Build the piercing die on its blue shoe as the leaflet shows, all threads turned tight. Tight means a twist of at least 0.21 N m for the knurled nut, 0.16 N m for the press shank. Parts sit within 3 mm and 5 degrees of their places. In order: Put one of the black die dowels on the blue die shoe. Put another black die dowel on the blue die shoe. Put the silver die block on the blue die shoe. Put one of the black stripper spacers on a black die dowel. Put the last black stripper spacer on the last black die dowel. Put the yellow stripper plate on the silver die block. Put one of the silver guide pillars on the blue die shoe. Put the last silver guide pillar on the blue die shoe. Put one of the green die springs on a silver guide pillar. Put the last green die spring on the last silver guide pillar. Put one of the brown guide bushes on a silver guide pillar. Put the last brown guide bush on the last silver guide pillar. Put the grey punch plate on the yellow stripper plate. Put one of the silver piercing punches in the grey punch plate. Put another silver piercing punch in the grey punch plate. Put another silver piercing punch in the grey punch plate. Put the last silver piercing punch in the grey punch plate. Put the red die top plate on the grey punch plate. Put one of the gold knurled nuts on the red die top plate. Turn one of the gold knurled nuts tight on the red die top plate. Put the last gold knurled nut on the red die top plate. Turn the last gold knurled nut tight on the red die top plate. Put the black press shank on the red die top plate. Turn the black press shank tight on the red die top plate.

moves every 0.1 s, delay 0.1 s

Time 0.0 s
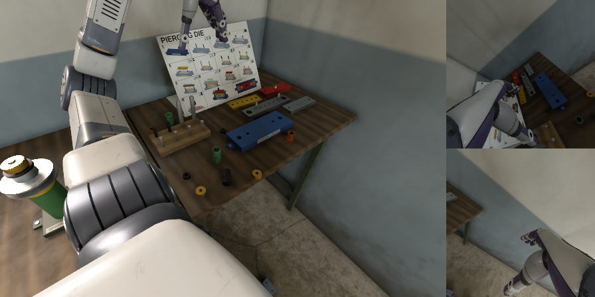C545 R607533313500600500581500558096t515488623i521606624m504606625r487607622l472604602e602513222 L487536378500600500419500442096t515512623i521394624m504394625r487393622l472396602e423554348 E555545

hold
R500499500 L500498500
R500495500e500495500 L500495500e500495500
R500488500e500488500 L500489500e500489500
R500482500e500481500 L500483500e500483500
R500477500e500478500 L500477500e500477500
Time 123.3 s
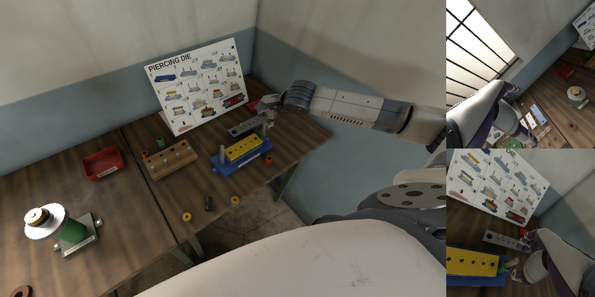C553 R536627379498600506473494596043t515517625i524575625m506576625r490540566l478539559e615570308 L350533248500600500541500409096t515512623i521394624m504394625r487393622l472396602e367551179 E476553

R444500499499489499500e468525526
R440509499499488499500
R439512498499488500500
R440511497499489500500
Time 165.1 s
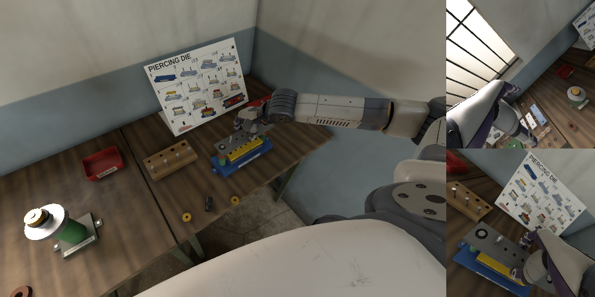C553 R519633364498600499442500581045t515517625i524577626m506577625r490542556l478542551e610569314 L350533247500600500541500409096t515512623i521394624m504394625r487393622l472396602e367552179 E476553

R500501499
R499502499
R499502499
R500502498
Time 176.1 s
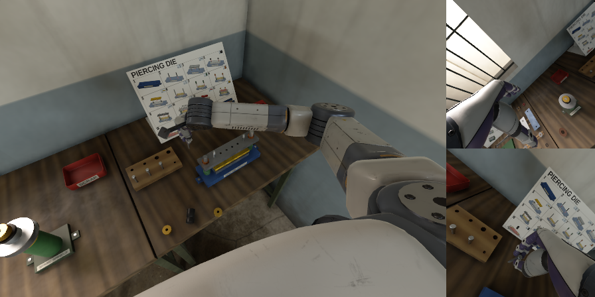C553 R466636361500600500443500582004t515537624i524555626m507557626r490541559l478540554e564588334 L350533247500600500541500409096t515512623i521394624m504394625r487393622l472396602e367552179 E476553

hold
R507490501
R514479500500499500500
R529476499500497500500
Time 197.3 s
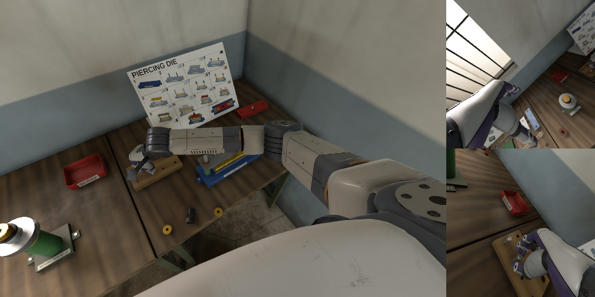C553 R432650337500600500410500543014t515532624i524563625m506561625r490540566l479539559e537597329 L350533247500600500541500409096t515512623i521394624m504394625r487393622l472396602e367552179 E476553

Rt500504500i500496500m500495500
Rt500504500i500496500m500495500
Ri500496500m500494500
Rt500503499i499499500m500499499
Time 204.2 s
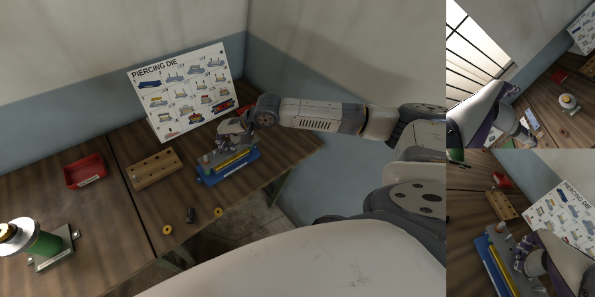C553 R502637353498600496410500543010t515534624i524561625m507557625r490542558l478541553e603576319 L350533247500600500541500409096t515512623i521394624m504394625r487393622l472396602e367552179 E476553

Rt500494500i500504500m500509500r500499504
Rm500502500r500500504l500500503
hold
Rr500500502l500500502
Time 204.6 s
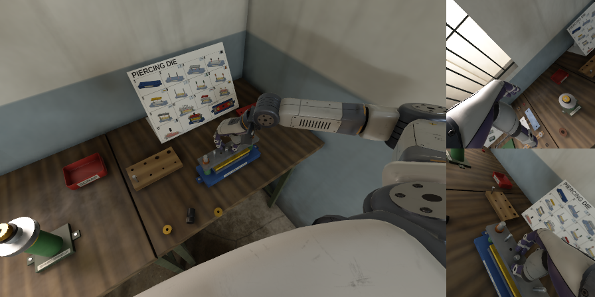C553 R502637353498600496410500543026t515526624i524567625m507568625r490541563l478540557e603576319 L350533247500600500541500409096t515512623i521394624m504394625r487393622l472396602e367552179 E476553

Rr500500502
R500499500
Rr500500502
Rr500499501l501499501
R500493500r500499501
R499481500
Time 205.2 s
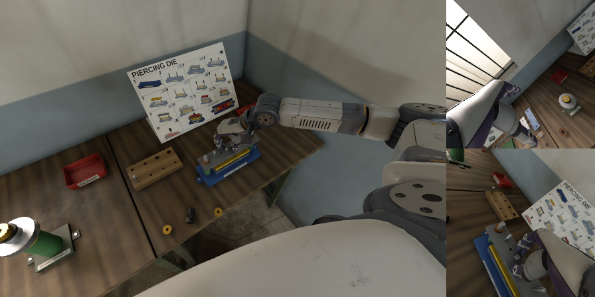C553 R502637353498600496410500543026t515526624i524567625m507567625r490541566l478540559e603576319 L350533247500600500541500409096t515512623i521394624m504394625r487393622l472396602e367552179 E476553

R491470498
R477467494500499500500
R462473489500498499500
R452489487501497499500
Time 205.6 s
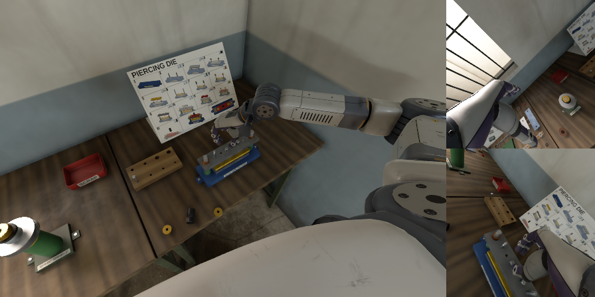C553 R499627352498600496410500543026t515526624i524567625m507567625r490540566l479539559e601574321 L350533247500600500541500409096t515512623i521394624m504394625r487393622l472396602e367552179 E476553

R446502485501496499500
R444508485501496500500
R445508485501497500500e449517518
R445508484501497500500
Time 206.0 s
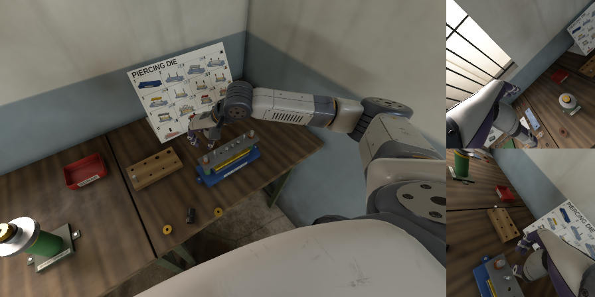C553 R480625346499600497408500539026t515526624i524567625m507567625r490540566l479539559e585581329 L350533247500600500541500409096t515512623i521394624m504394625r487393622l472396602e367552179 E476553

R444508484501497500500
R445508485501497500500
R444508485501497500500
R445508485501496500500
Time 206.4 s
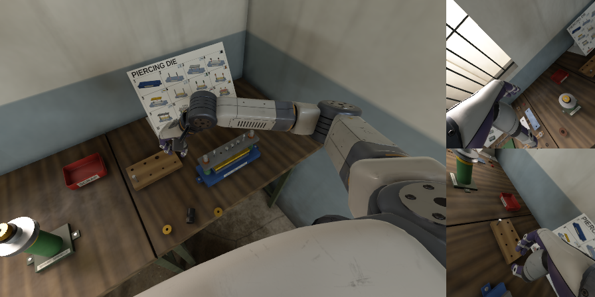C553 R458628340500600498406500535026t515526624i524567625m507567625r490540566l479539559e564587334 L350533247500600500541500409096t515512623i521394624m504394625r487393622l472396602e367551179 E476553

R444508484501496500500
R445508485501497500500e446503497
R447511485501497500500
R452518486501497500500
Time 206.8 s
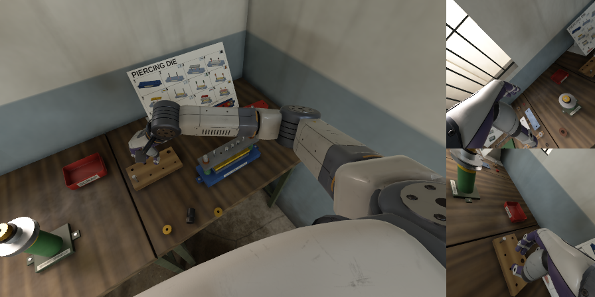C553 R437632335500600499405501530026t515526624i524567625m507567625r490540566l479539559e542590334 L350533247500600500541500409096t515512623i521394624m504394625r487393622l472396602e367551179 E476553

R461525489
R478528494501499501500
R491524498
R499515500
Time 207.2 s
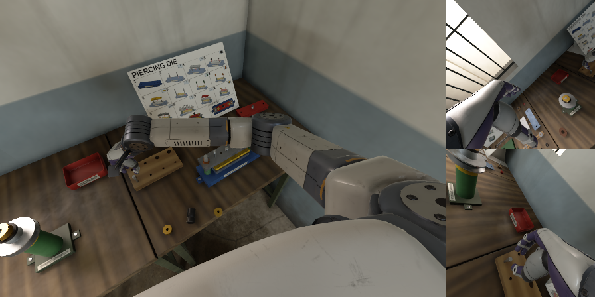C553 R422640330501600499404501527026t515526624i524567625m507567625r490540566l479539559e528593329 L350534247500600500541500409096t515512623i521394624m504394625r487393622l472396602e368552179 E476553

hold
hold
hold
R500507500
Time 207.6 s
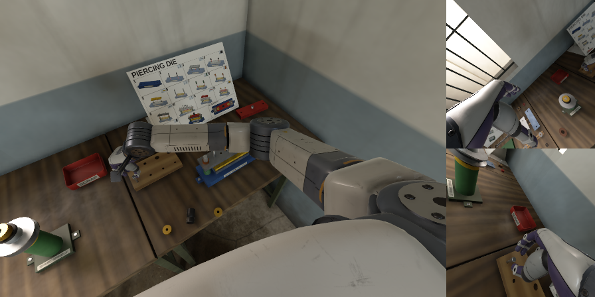C553 R421644330500600500404500527026t515526624i524567625m507567625r490540566l479539559e527595328 L350533247500600500541500409096t515512623i521394624m504394625r487393622l472396602e367552179 E476553

R501513500
R501517499
R501515500
R500510500
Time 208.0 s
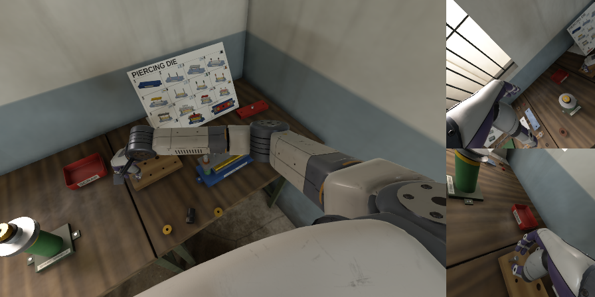C553 R421648330500600500404500527026t515526624i524567625m507567625r490540566l479539559e528596327 L350533247500600500541500409096t515512623i521394624m504394625r487393622l472396602e367552179 E476553

hold
hold
hold
Rt500505500i500496500m500495500
hold
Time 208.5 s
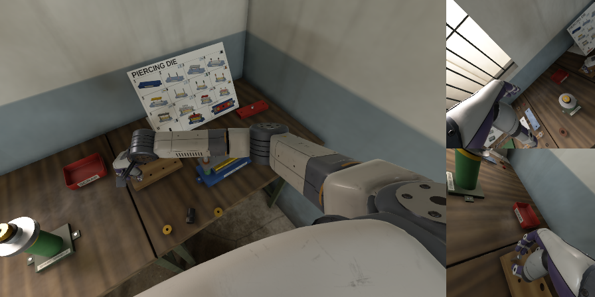C553 R421650330500600500404500527026t515526624i524567625m507567625r490540566l479539559e528598326 L350533247500600500541500409096t515512623i521394624m504394625r487393622l472396602e367552179 E476553

Rt500505500i500496500m500495500
Rt500505500i500496500m500495500
Rt500504500i500496500m500495500
Rt500505500i500495500m500495500
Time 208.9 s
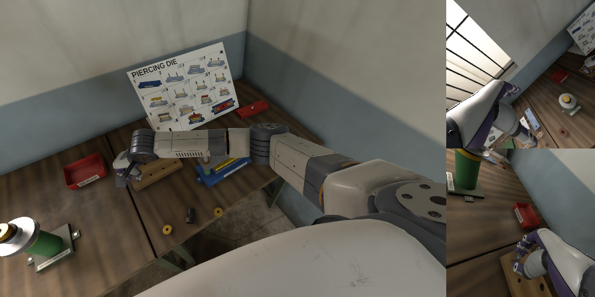C553 R421650330500600500404500527014t515532625i524562625m507561625r490540566l479539559e528598326 L350533247500600500541500409096t515512623i521394624m504394625r487393622l472396602e367552179 E476553

Rt500505500i500495500m500495500
Rt500505500i500495500m500495500
Rt500501500i500499500m500499500
Rt500506498i499498499m499499499r500500499
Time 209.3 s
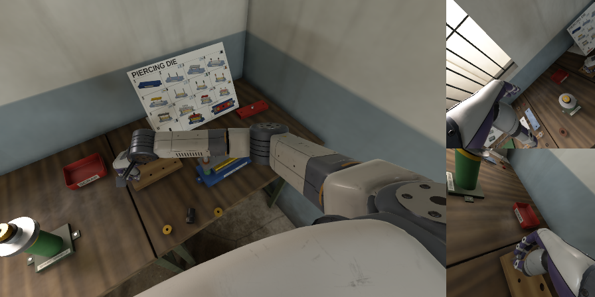C553 R421650330500600500404500527005t515536625i524557626m507555626r490540566l479539559e528597326 L350533247500600500541500409096t515512623i521394624m504394625r487393622l472396602e367552179 E476553

R500498500t500509497i499497499m499498498r500500497l500500497
R500486500l501500497
R501471501i499495498m500496498r500500497e501486509
R508457502i498494498m500496499r500500497l501501498e507480514
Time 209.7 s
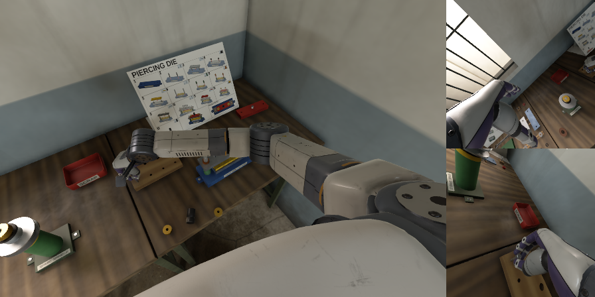C553 R421648330500600500404500527003t515538624i524558626m506555625r490540564l479539557e528597327 L350533247500600500541500409096t515512623i521394624m504394625r487393622l472396602e367552179 E476553

R517452504500501500500t501507498l500500498e515478517
R532458507500502500500m500497499r500500497l500500498
R544469511500503499500
R552478513500503499500i499494498m500498499r500501498l500501498
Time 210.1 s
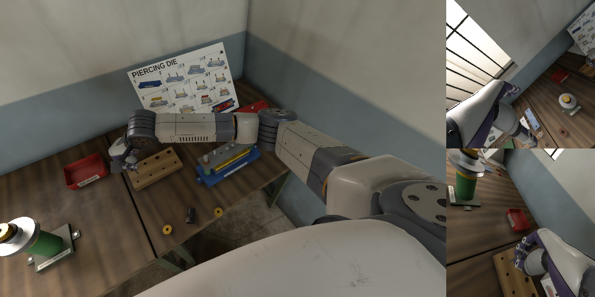C553 R427632331500600500404499528003t515538624i524558626m506554625r490540561l479539555e534590333 L350534247500600500541500409096t515512623i521394624m504394625r487393622l472396602e368552179 E476553

R555482513500503500500
R556484513499503500500
R556484513499504499500r499501499l500501499
R555484514499504499500
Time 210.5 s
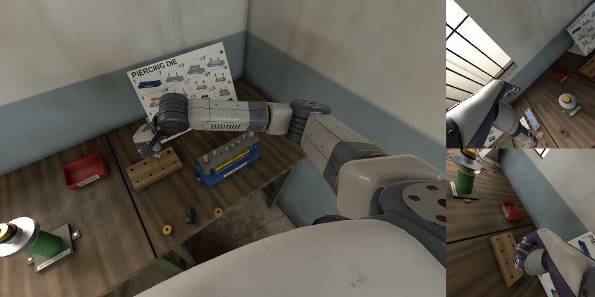C553 R448624336499600500405499533003t515538624i524557626m506554625r490541559l479540553e553587335 L350533247500600500541500409096t515512623i521394624m504394625r487393622l472396602e367552179 E476553

R555483514500504499500e554482496
R556484514500503500500
R555483513500503500500
R556485513499504499500
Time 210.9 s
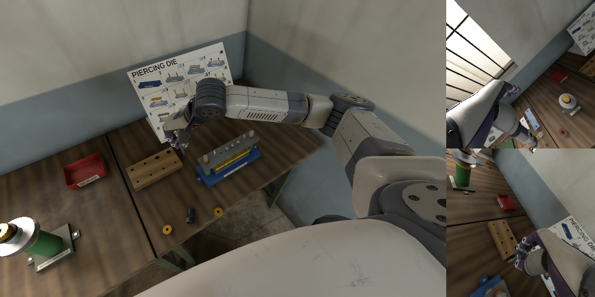C553 R469617342500600501407500537003t515538624i524557626m506554625r490542558l478541552e574581334 L350533247500600500541500409096t515512623i521394624m504394625r487393622l472396602e367552179 E476553

R554487513500504499500
R550501512500503500500
R543516510500502500500
R529528507499502500500
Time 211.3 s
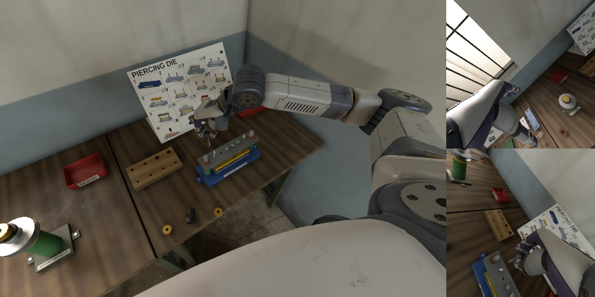C553 R489613347500600501409500542003t515538624i524557626m506554625r490542558l478541552e593574327 L350533247500600500541500409096t515512623i521394624m504394625r487393622l472396602e367552179 E476553

R514529504
R503521501
R500510501500500499500
hold
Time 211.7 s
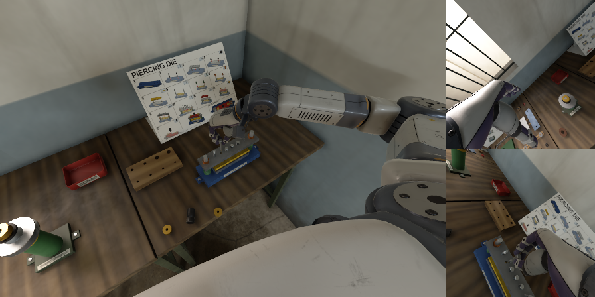C553 R497623349500600500410500543003t515538624i524557626m506554625r490542558l478541552e600575321 L350533247500600500541500409096t515512623i521394624m504394625r487393622l472396602e367552179 E476553

hold
hold
hold
R500500500500500501500
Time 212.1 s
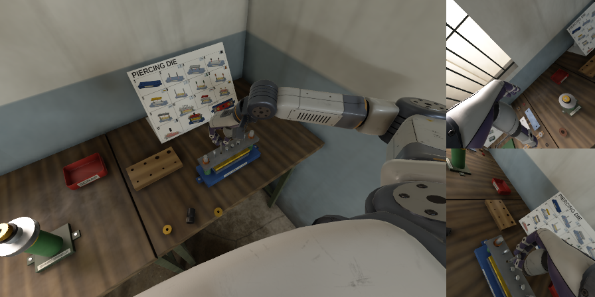C553 R497624349500600500410501543003t515538624i524557626m506554625r490542558l478541552e600575322 L350533247500600500541500409096t515512623i521394624m504394625r487393622l472396602e367552179 E476553

R500500500500500504500
R501501501499500507500
R502503501499500506500
R502505501
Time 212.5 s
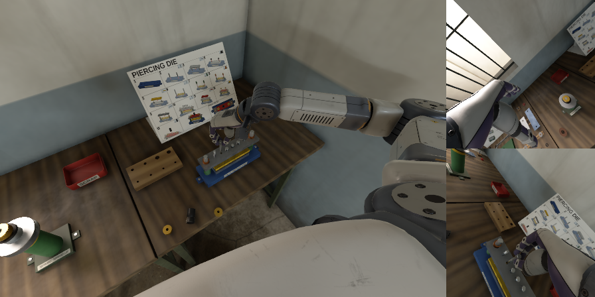C553 R497624349495600499410496543003t515538624i524557626m506554625r490542558l478541552e602575320 L350534247500600500541500409096t515512623i521394624m504394625r487393622l472396602e367552179 E476553

R500506500
R499507500
R499507500t502507498i499493498r500501499
R500506500
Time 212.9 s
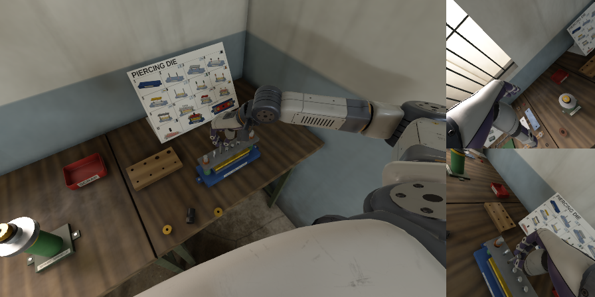C553 R497626349493600499410495543003t515538624i524557626m506554625r490542558l478541552e603575319 L350533247500600500541500409096t515512623i521394624m504394625r487393622l472396602e367552179 E476553

hold
hold
hold
R500507500
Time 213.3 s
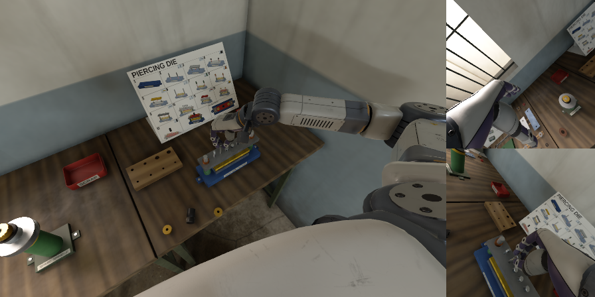C553 R497628349493600499410495543003t515538624i525557626m506554625r490542557l478541552e602576319 L350533247500600500541500409096t515512623i521394624m504394625r487393622l472396602e367552179 E476553

R500515500
R500520500
R500517500
R500510500
